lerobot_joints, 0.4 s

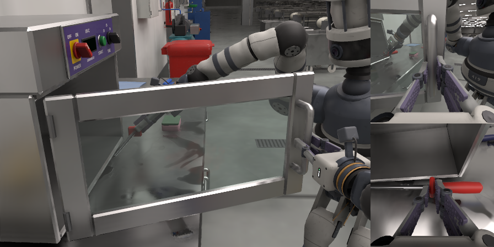R joints 166 -24 -49 118 97 -22 124, 471 -454 103, 56 -51 -65, -72 -69 -8, 11. L joints 107 42 101 85 -6 -79 98, 377 41 168, -50 -86 -1, -86 50 0, 15. Torso joints 383. Camera 997 373 465, -61 -71 -35, -76 65 -2
{"right_j1.pos": 165.8, "right_j2.pos": -23.7, "right_j3.pos": -48.6, "right_j4.pos": 117.8, "right_j5.pos": 97.4, "right_j6.pos": -21.9, "right_j7.pos": 124.2, "right_grip.pos": 10, "left_j1.pos": 107.1, "left_j2.pos": 42.5, "left_j3.pos": 100.8, "left_j4.pos": 84.6, "left_j5.pos": -6.3, "left_j6.pos": -78.9, "left_j7.pos": 97.8, "left_grip.pos": 12, "t1.pos": 383.1}

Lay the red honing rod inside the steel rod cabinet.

{"right_j1.pos": 158.1, "right_j2.pos": -17.4, "right_j3.pos": -46.7, "right_j4.pos": 97.1, "right_j5.pos": 83.4, "right_j6.pos": -20.9, "right_j7.pos": 136.9, "right_grip.pos": 0, "left_j1.pos": 107.2, "left_j2.pos": 42.7, "left_j3.pos": 100.9, "left_j4.pos": 84.9, "left_j5.pos": -6.3, "left_j6.pos": -78.6, "left_j7.pos": 97.9, "left_grip.pos": 0, "t1.pos": 382.6}
